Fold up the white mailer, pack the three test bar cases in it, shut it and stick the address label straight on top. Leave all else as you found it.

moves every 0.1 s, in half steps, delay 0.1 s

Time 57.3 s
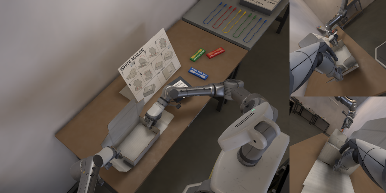C555 R487838430470589466437455437000t519544621i522560625m507548568r489547560e603796460 L442808369510599514440517422014t516471622i518428623m507453580r489457571e437731266

Rt506510497
Rt506510497 L500500500
Rt506510497
Rt506510497 Lt500502502i500497503m500500502
Rt506510497 Lt497510508i499486510m499500516
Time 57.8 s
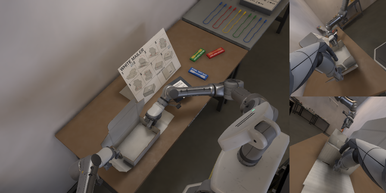C555 R487838430470589466437455437000t519544621i522560625m507548568r489547560e603796460 L442808369511599513440517422014t516471622i518428623m507453580r489457571e437731266

Rt506510497 Lt495525513i504472513m498483541
Rt506510497 Lt494533509i506470508m499450550
Rt506510497 Lt495528502i505478501m499438536
Rt506510497 Li505489498m502458513
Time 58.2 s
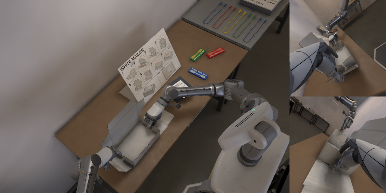C555 R487838430470589466437455437000t519544621i522560625m507548568r489547560e603796460 L442808369511599513440517422060t511494635i520399637m505436622r489457571e437731266

Rt506510497 Li503495499m502477501
Rt506510497 Lt500502499
Rt506510497 L500500500t500499500i501502500m500501499
Rt506510497 L484502485501502498500t501495501i500507501m500509500
